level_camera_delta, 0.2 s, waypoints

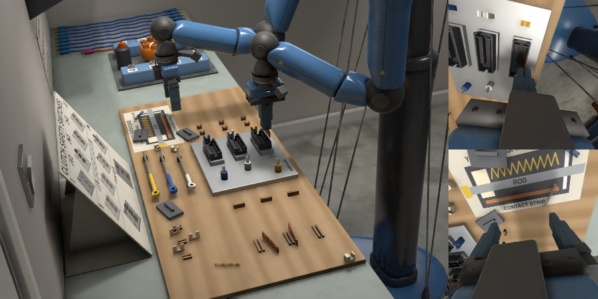R -224 796 1693, 0 100 0, -26 0 97, 94. L 48 790 1481, -3 100 0, 97 3 26, 1. Base. Camera 890, -4 50 86, 100 8 0

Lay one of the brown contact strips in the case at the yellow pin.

R500500500 L498508507500500498499 B500500500
